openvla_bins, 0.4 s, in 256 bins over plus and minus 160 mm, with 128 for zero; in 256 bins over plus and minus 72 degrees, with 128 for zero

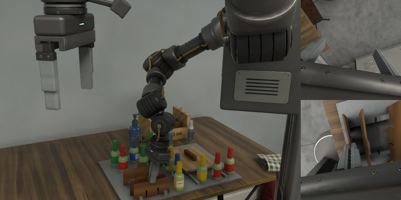R 6 281 1160, -19 96 21, -41 -27 87, 3. L -128 -15 530, 0 96 29, -23 29 -93, 110. Base. Camera 1441, 0 -96 -29

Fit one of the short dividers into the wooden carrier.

128 84 115 128 128 128 0 128 128 128 128 128 128 255 128 128 128
